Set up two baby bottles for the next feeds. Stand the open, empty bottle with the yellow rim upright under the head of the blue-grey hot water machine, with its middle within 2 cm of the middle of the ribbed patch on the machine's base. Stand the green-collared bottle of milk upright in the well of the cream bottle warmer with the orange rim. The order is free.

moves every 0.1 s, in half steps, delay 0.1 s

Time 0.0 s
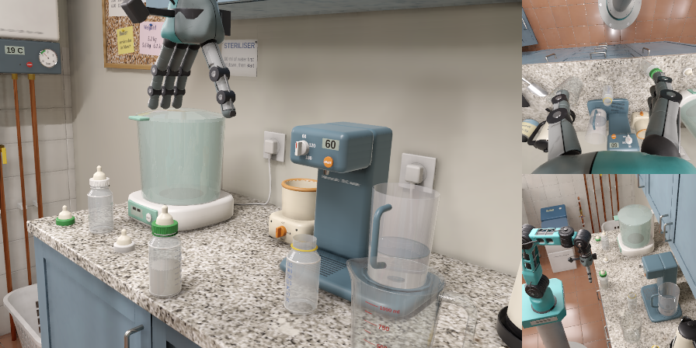C513 R480511398501600500427500569106t500436622i519562623m500562623r481562623

hold
R507514505504500495500t500501500i500499500m500499500r500499500
R517534514510500490500
R528556522517500486500
R534572529524500480500
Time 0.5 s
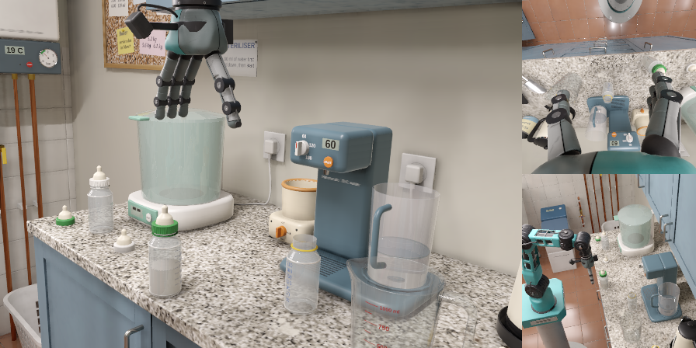C513 R483518401507600507427500569106t500437622i519561623m500561623r481561623

R539582534528500476500
R542586536529500473500
R545588537529500473500
R544588535529500473500
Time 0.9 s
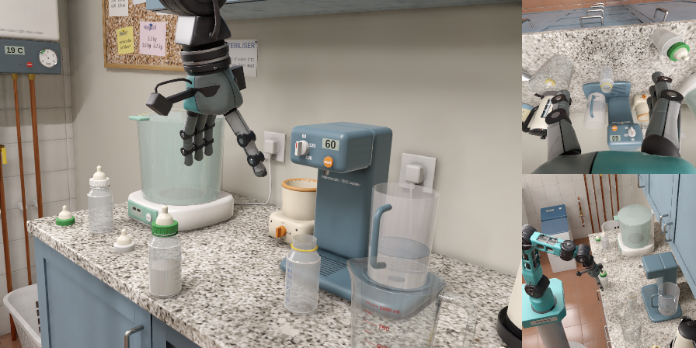C513 R491533408522595523428500569106t500437622i519561623m500561623r481561623

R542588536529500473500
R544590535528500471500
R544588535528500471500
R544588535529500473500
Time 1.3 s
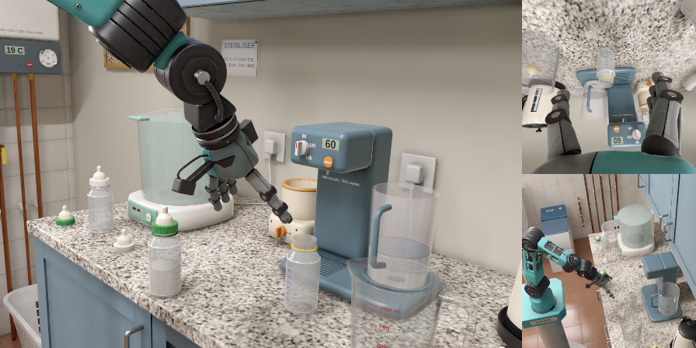C513 R500551416538583541427500569106t500437622i519561623m500561623r481561623

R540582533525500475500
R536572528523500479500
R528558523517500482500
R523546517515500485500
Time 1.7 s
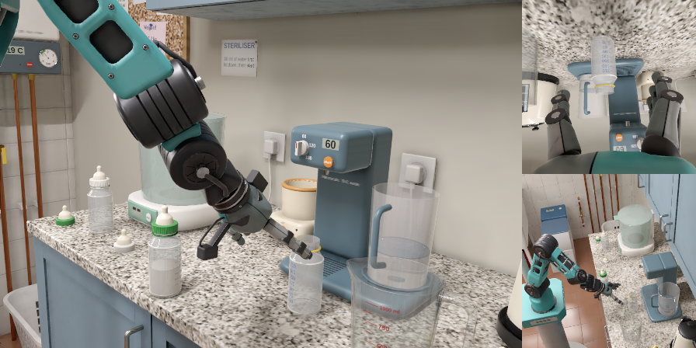C513 R508567422550567554427500568106t500437622i519561623m500561623r481561623

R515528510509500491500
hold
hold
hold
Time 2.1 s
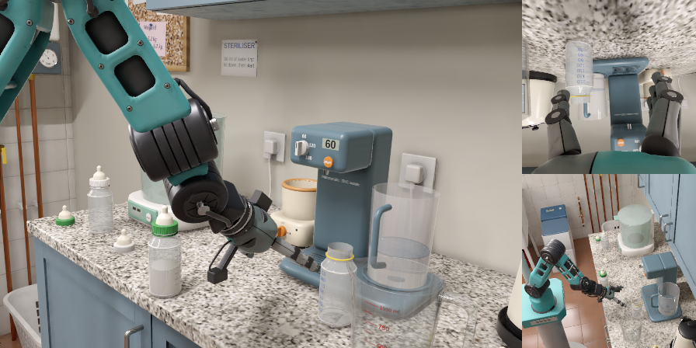C513 R510571424554562557427500569106t500437622i519561623m500561623r481561623

hold
hold
R520506496502508499500t500502500i500498500m500498500r500498500
R545512491502518499500t500505500i500495500m500495500r500495500
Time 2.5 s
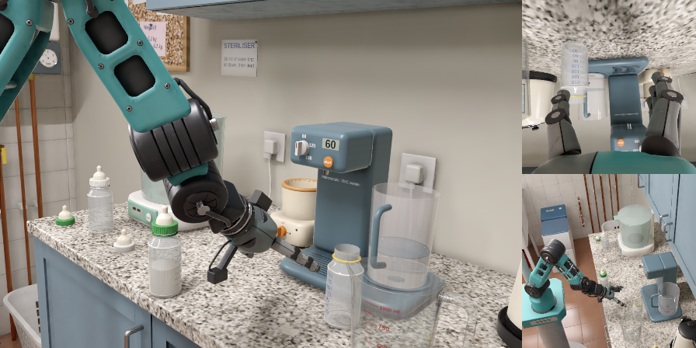C513 R511571424554562557427500569106t500437622i519561623m500561623r481561623

R569522488500526500500t500508500i500492500m500492500r500492500
R578526490500528500500t500510500i500490500m500490500r500490500
R576534502500520500500t500510499i500490499m500490499r500490499
R563538516500512500500t500508499i500490499m500490499r500490499
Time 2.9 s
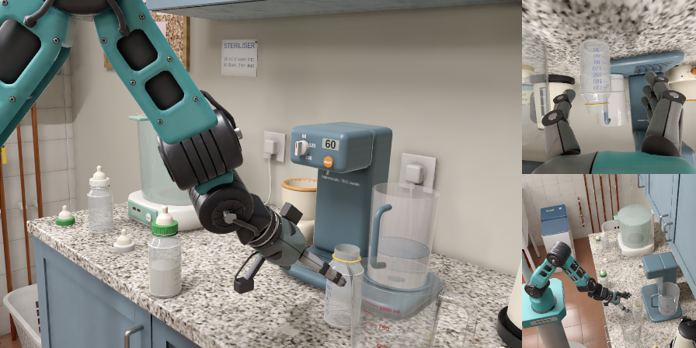C513 R525576422563561547440500580089t500447622i519551624m500551624r481551624

R545536521t500506500i500490500m500490500r500490500
R530526518t500506500i500489500m500489500r500489500
R515514510t500507500i500488500m500488500r500488500
Rt500508500i500494500m500494500r500494500
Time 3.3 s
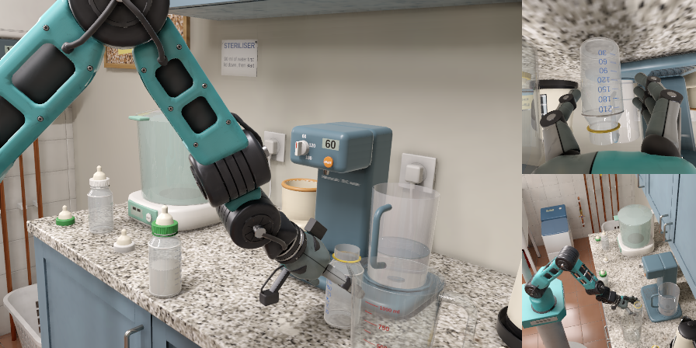C513 R534583426565561545443500582069t500454622i519538623m500538623r481538623

R500500500t500509500i500495500m500495500r500495500
Rt500510500i500496500m500496500r500496500
Rt500506500i500499500m500499500r500499500
Ri500496500m500496500r500496500
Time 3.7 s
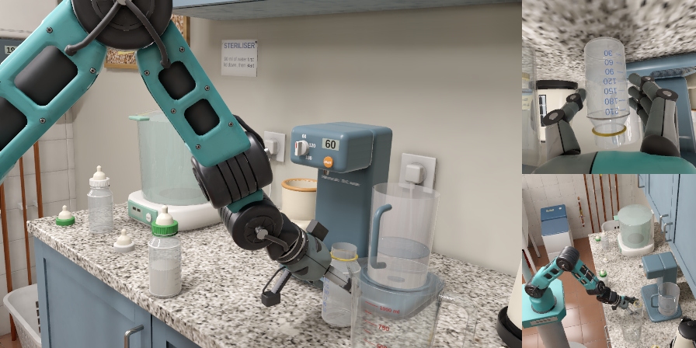C513 R534583426565561545443500582054t500463622i519531623m500532623r481532623

Rt500512498i500492499m500491499r500492499
Rt500521496i500488498m500486498r500487498
R500496500t500519496r500490498
R500474500t500519496i500490498m500485497r500488498
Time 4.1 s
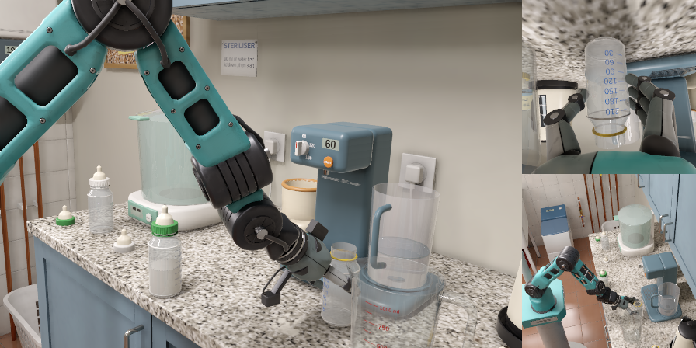C513 R534583426565561545443500582051t500465622i519527623m500531623r481529623

R497452506t500516497i500492499m500487498r500489498
R489446533t500513498i500494499m500489499r500491499
R481456562500498500500t500512499i500495500m500491499r500492499
R479474588498496501500t500511499i500496500r500493499
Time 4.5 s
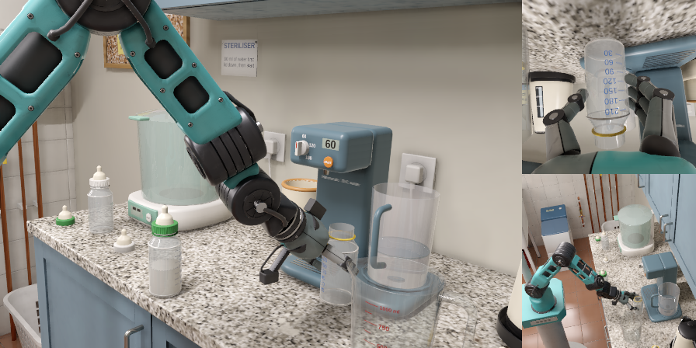C513 R532573432565561546442500582051t500464622i519527623m500530623r481529623

R486492601498496501500t500510499r500494499
R493504609500496500500t500510499i500497499m500492499
R499506603500496500500t500509499
R505504593500496500500
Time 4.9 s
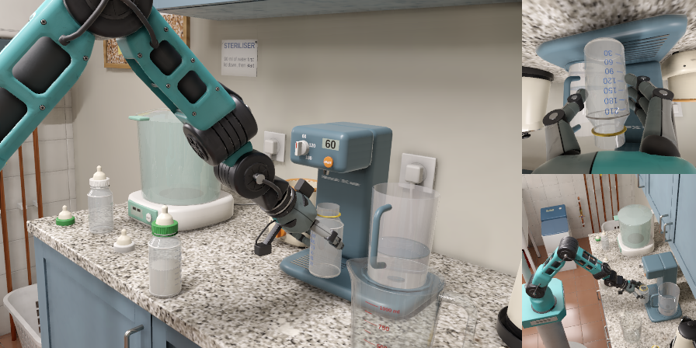C513 R530572451563561547440500580052t500463622i519527623m500530623r481529623

R508502578500496500500
R507502560500496500500
R506502545t500511499i500497500
R504502525502498499500
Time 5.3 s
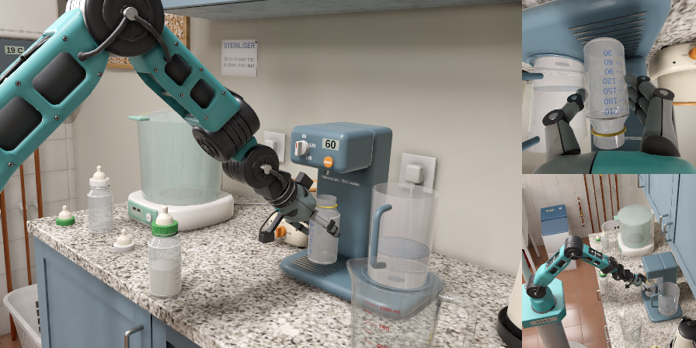C513 R531573467562562549438500578052t500463622i519527623m500530623r481528623

hold
hold
hold
R499508498
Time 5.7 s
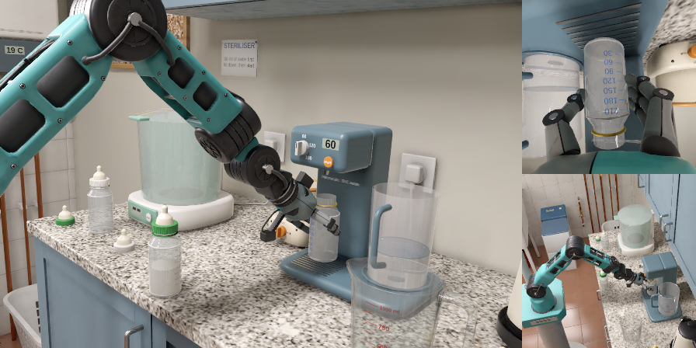C513 R532573469562561550438500578052t500463622i519527623m500530623r481528623

R499516498497500499500
R500518500
R500512500
R500506500
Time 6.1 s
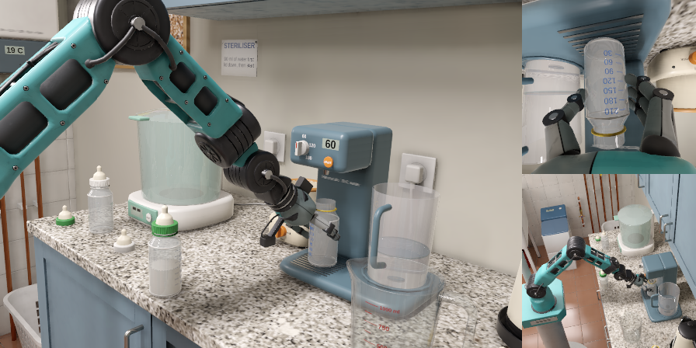C513 R532576468562561549438501578052t500463622i519527623m500530623r481528623

hold
hold
R500502500t500505500i500498500m500496500r500497500
R500504500t500501500i500500501m500500501r500499500
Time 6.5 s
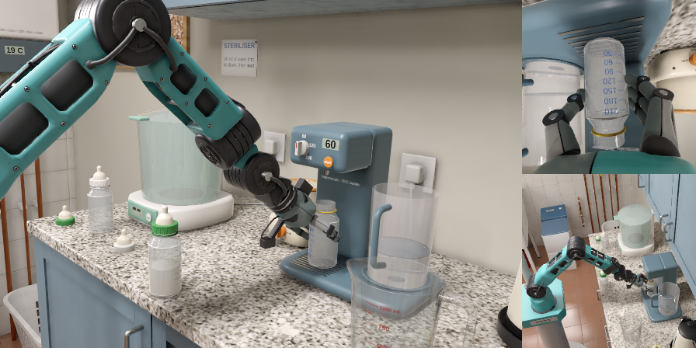C513 R532577468562561549438501578052t500463622i519527623m500530623r481529623

Rt500499500i500501500m500501500r500501500
hold
Rt500499500i500501500m500501500r500501500
Rt500499500i500502500m500501500r500502500
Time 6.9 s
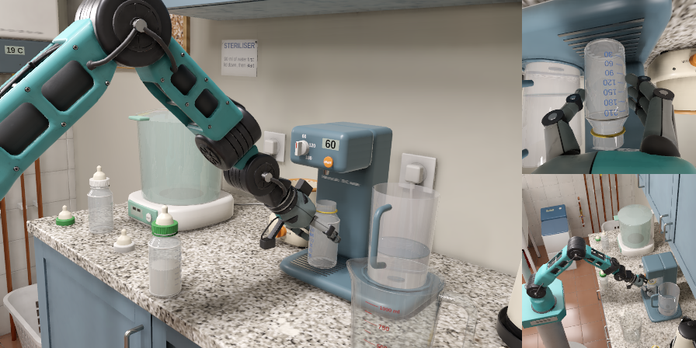C513 R532577468562561549438501578055t500461622i519528623m500531624r481530623

Rt500495500i500505500m500505500r500505500
Rt500492500i500512500m500510500r500511500
Rt500490500i500515500m500513500r500514500
Rt500488500i500516500m500513499r500514500
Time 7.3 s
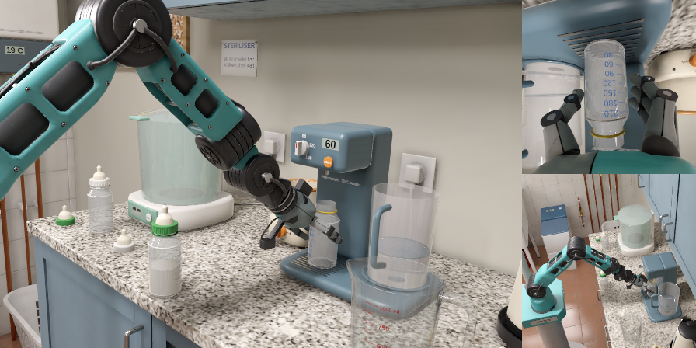C513 R531577468562562549438501578070t500455622i519538624m500540624r481539623

Rt500489500i500514500m500512499r500513500
Rt500490500i500511500m500510500r500511500
R488492491t500494500m500507500
R472482478t500498500
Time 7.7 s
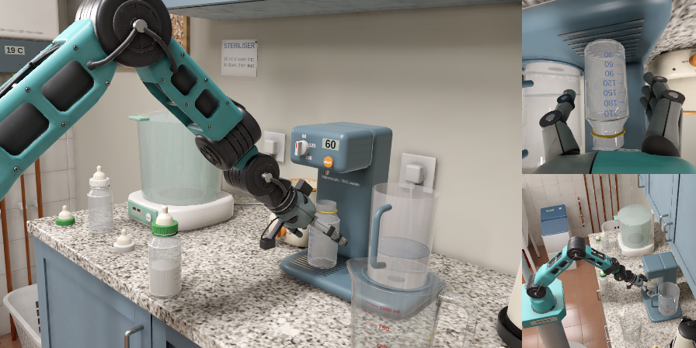C513 R531577468562562549438501578093t500444622i519552624m500552624r481552624

R454468466
R438458456t500501500
R427446458500504500500
R424436464500506500500
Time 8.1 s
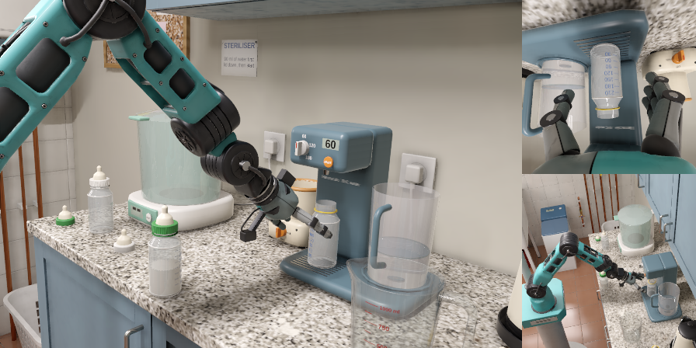C513 R521570461562561549438501578095t500444622i519554624m500554624r481554624

R425428470500508500500
R424424477500510500500
R422428481500510500500
R417432481502512499500
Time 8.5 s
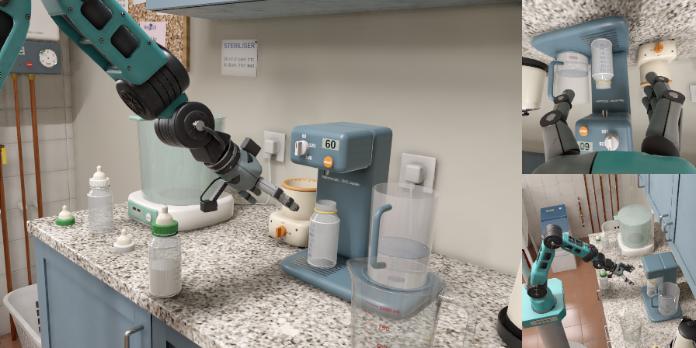C513 R505555455565561545443500582095t500444622i519554624m500554624r481554624

R412442479501516497500
R404454482501518497500
R399472482499520498500
R395488482499524498500
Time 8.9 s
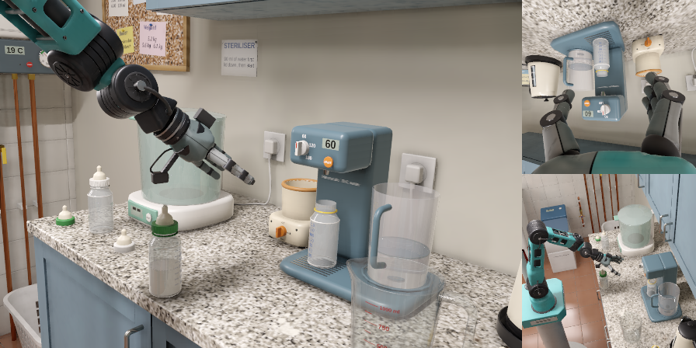C513 R486543450571559539452500588095t500444622i519554624m500554624r481554624

R393508483501526497500
R396524484501526497500
R401540485500528496500
R406550490500528496500
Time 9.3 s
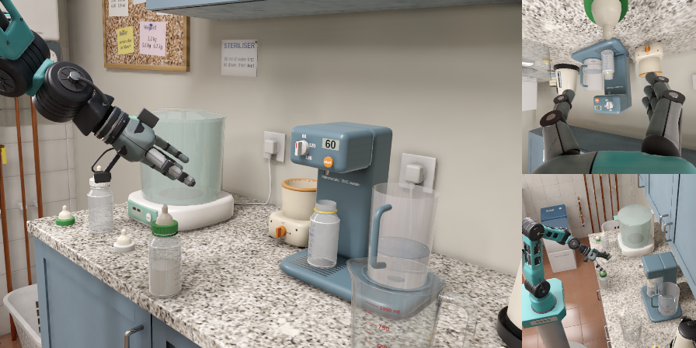C513 R462546446578557524470500595095t500444622i519554624m500554624r481554624

R418552492500524496500
R433550493500522496500
R449544494498518496500
R460534497499512498500
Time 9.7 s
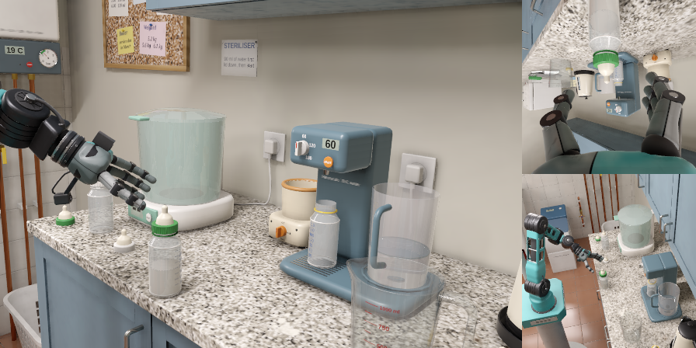C513 R448555445583555513484500599095t500444622i519554624m500554624r481554624

R476520497500508500500
hold
hold
hold
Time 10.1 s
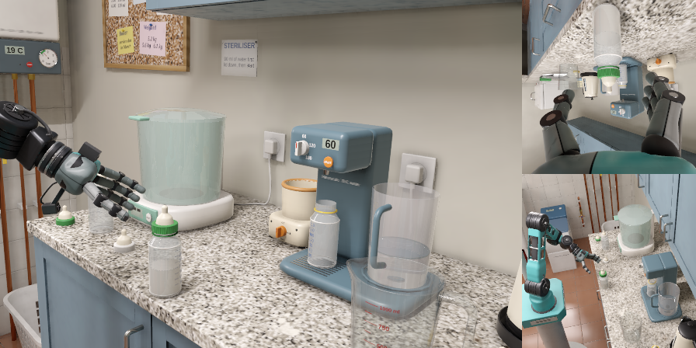C513 R444559444583554510489500599095t500444622i519554624m500554624r481554624

R522516502t500502500i500499500m500499500r500499500
R541530505t500506500i500496500m500495500r500495500
R553538506t500509500i500493500m500492500r500492500
R551538506t500510500i500490500m500490500r500490500
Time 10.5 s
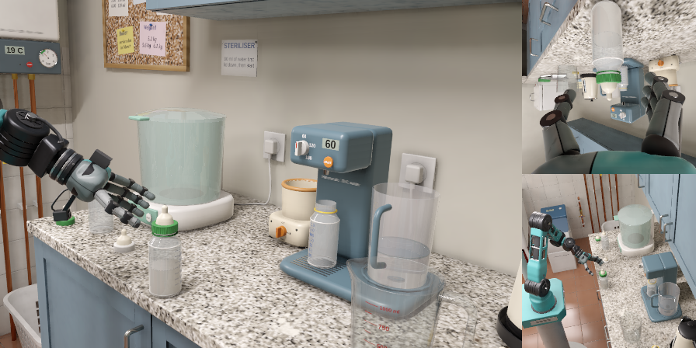C513 R449563445583554509489500599089t500448622i519551624m500551624r481551624

R541532505t500508500i500490500m500489500r500489500
R530522504t500506500i500490500m500489500r500489500
R516512500t500506500i500490500m500489500r500489500
Rt500506500i500490500m500489500r500489500
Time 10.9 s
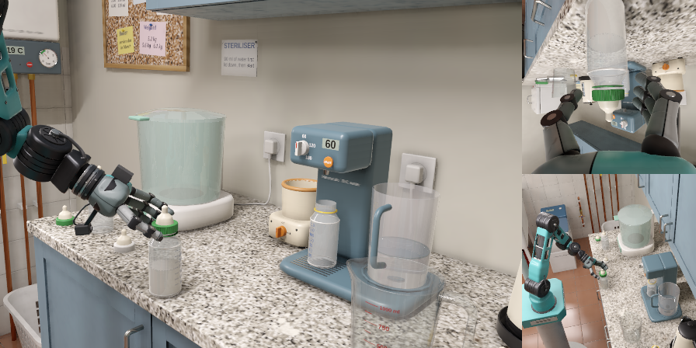C513 R457569446583554509489501599068t500456622i519539624m500538623r481539624

R500500500t500508500i500489500m500489500r500489500
Rt500509500i500489500m500494500r500490500
Rt500509499i500495499m500495499r500495499
Rt500509499i500495499m500495499r500496499
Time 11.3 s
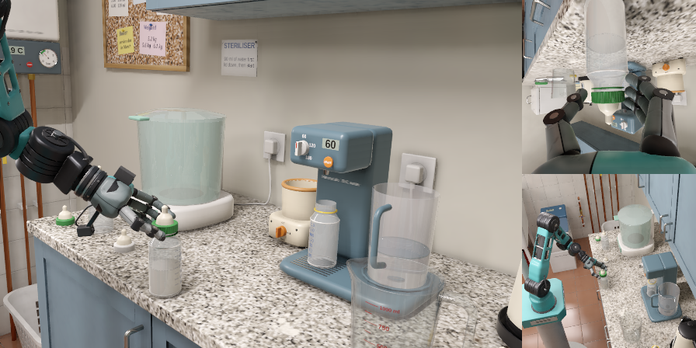C513 R457569446583555509488500599049t500464622i519527624m500528624r481526624

Rt500509500m500496500r500498500
Rt500502500i500497500m500498500r500498500
Rt500510498i500493499m500493499r500493499
Rt500518495i500489497m500488497r500489497
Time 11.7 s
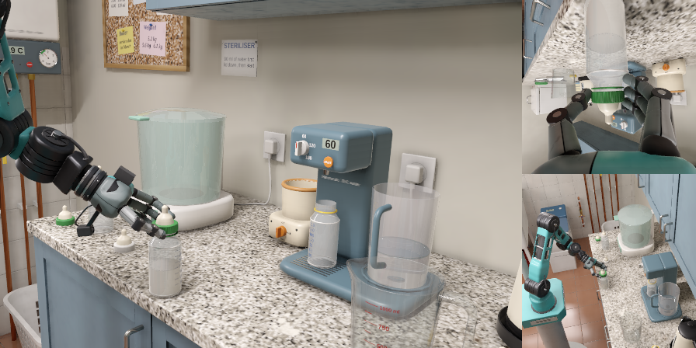C513 R457569446583554509488500599042t500469622i519524623m500526623r481524623

R500496500t500520494i500489497m500488497
R500476500t500515497i500491499m500489498r500492499
R501450502500498500500t500513497i500492499r500494499
R511424512500496500500t500511498i500494499r500497500
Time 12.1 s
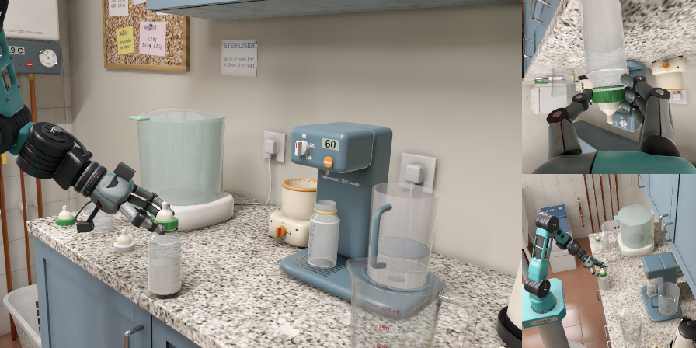C513 R457566446583555510488500599039t500471621i519522623m500526623r481520622

R523412526500494500500t500509499m500490498r500498500
R540418544500490500500i500495499
R552432558500488500500t500510498r500499500
R562448569500486500500t500510498
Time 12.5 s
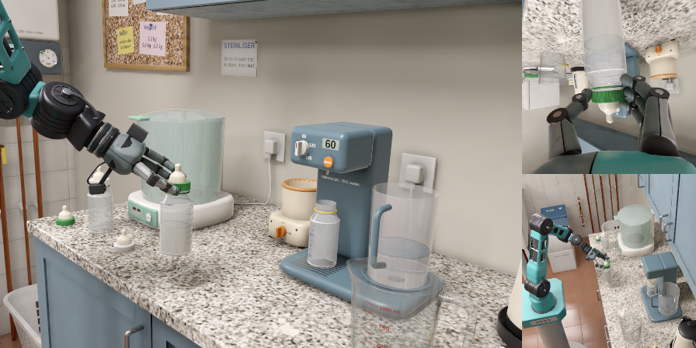C513 R463549453582555514483501599040t500470622i519522623m500525624r481519623

R567458573502484499500t500509498i500496499m500491498
R570464576502482499500t500508498r500501500
R570466576502482499500m500492498
R571470577502482499500
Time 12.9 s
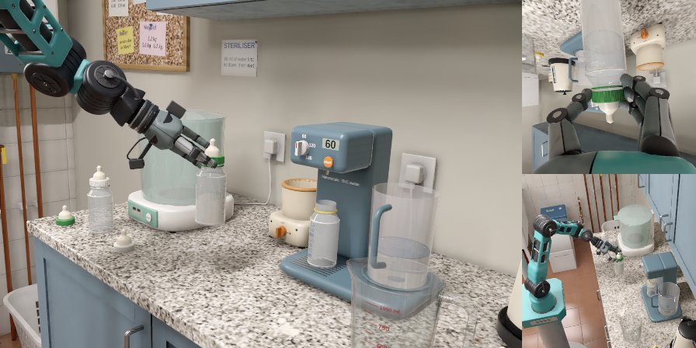C513 R477541468580555523473500596040t500470622i519522623m500525624r481519623

R571474577500482500500
R571476577500482500500
R571478580502482499500
R572482579502482499500t500509498m500491497
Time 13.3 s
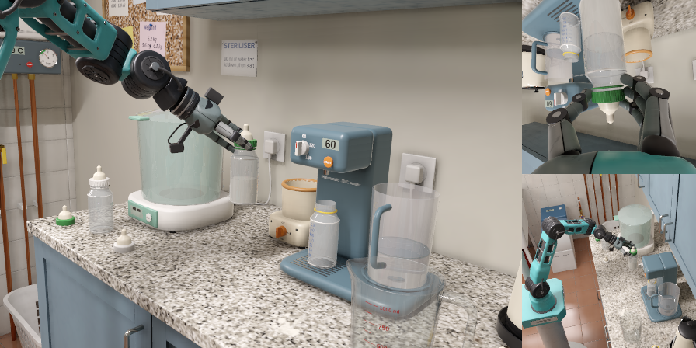C513 R494535486577555533460501592040t500470621i519522623m500525624r481519623

R572484579502482499500
R572486579502482499500
R571488580500482500500r500499500
R571492577500482500500
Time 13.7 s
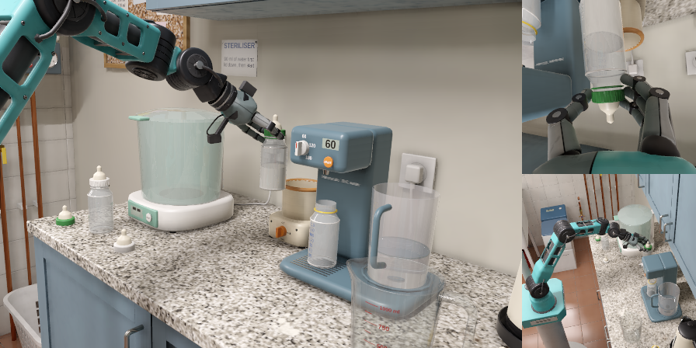C513 R509532503572555542449501586040t500471621i519522623m500525623r481520622

R569494574502482499500t500510498i500495499m500490498
R563494566502484499500
R553494560502486499500
R542496548502490499500
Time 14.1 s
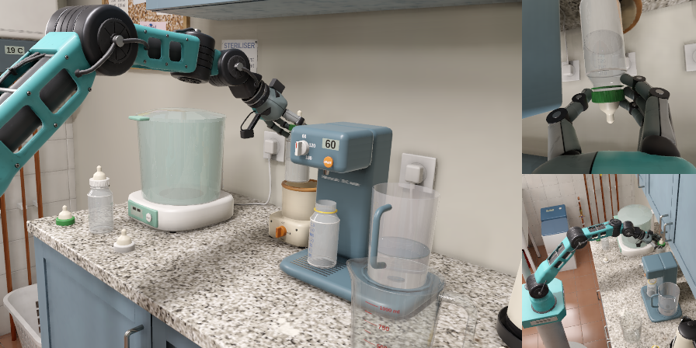C513 R521531516567555549441500581040t500471621i519522623m500525623r481519623

R532498535502492499500
R517498518
hold
R500498500
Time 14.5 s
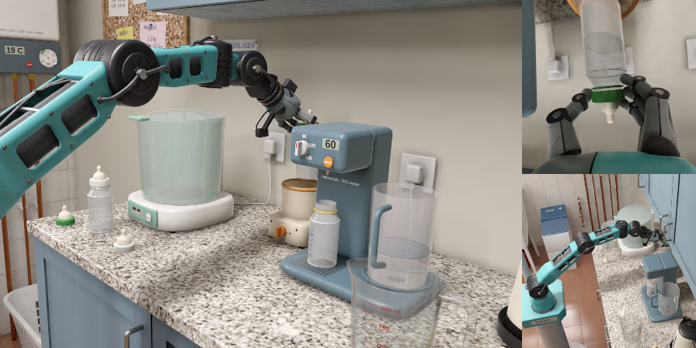C513 R526531522565555553437500578040t500471621i519522623m500525623r481519623

hold
hold
R500524500
R501550502
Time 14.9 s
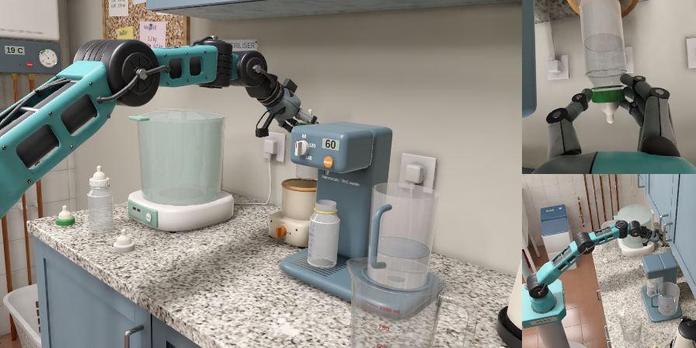C513 R527531522565554553437500578040t500471621i519522623m500525623r481519623

R501568502
R498568501
R498562501
R498550501
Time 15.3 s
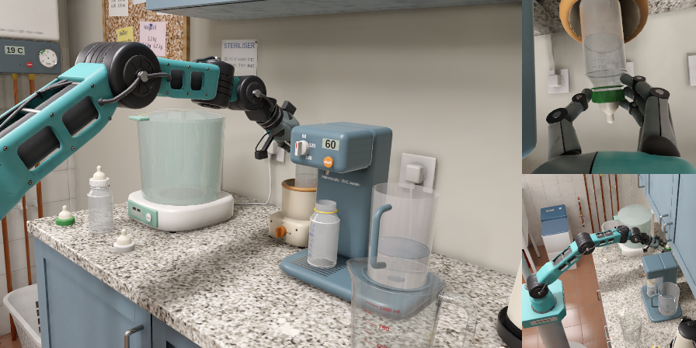C513 R527545522565554553437500578040t500471621i519522623m500525623r481519623

R500536500t500509498r500500501
R500526500498502501500
R500514500
hold
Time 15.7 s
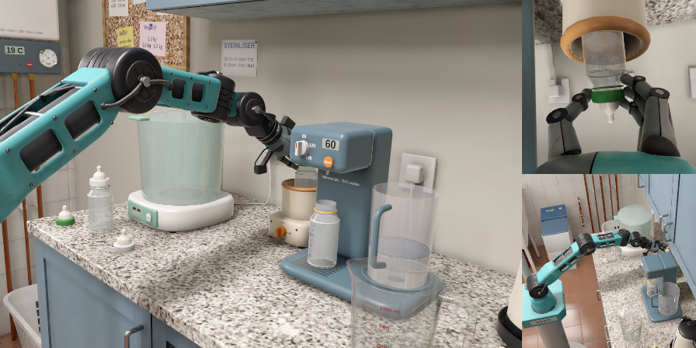C513 R527552523566555552438500578040t500471621i519522623m500525623r481519623

Rt500508499i500496499r500501500
hold
R500504500t500506499i500497499m500493498
Rt500502500i500499500m500498500r500500501
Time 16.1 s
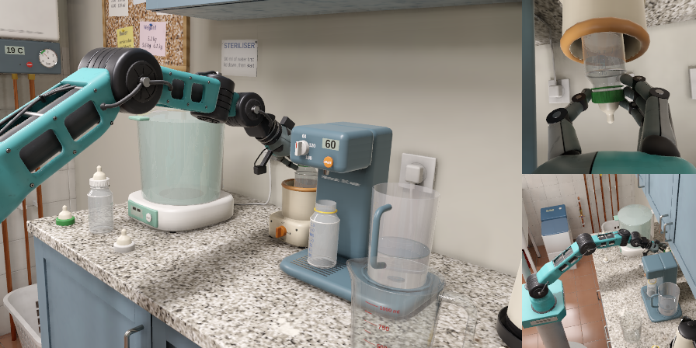C513 R526552523566555552438500578040t500470622i519521623m500525623r481519623

R500506500t500500499i500501500m500501500
Rt500499500r500501500
Ri500501500m500501500r500502500
Rt500499500i500501500m500501500r500503500
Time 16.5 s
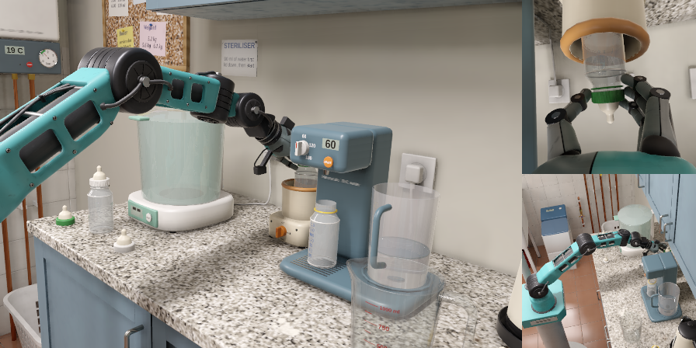C513 R526552523566555552438500578043t500469621i519523623m500527624r481519623

Rt500497500i500504500m500503500r500505500
Rt500494500i500510500m500507500r500512500
Rt500491500i500513500m500509499r500519500
Rt500489500i500514500m500512499r500524499
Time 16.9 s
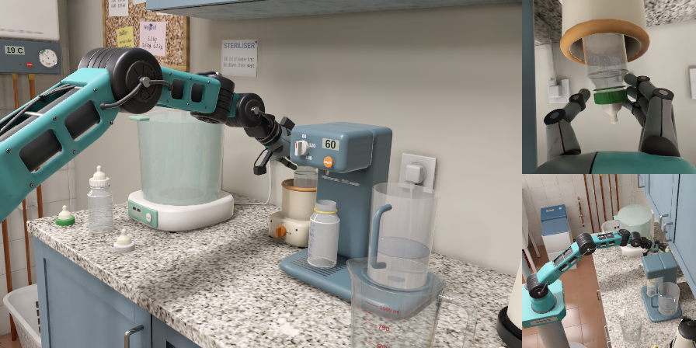C513 R526552523566555552438500578055t500464622i519531623m500534624r481528623

Rt500488500i500513500m500514499r500526498
Rt500487500i500512500m500515499r500526497
R500498500t500487500i500512500m500511500r500512499
R489490492t500487500i500512500m500508500r500504501
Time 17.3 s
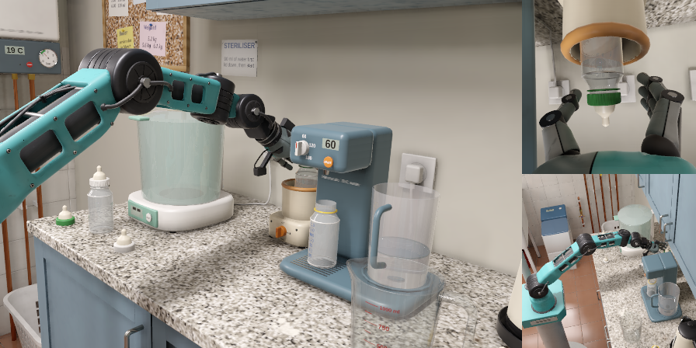C513 R526553523565555552438500578082t500452622i519544623m500549623r481555621

R476476481t500494500r500498502
R461464469t500496500
R449456460t500499500
R440450453t500500499
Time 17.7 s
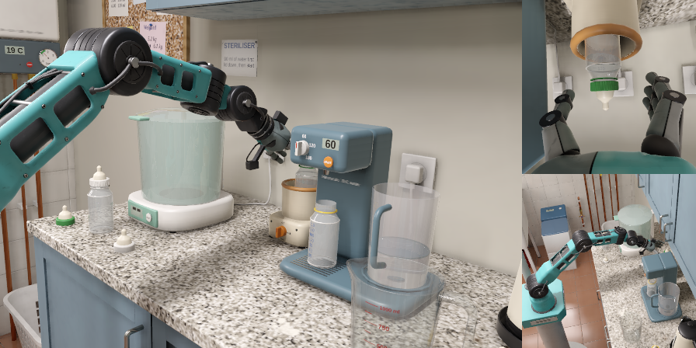C513 R521548518565555552438500578096t500444622i519554623m500554623r481555623

R439448451500500500500t500501500
R445454457
R451462463
R462470471
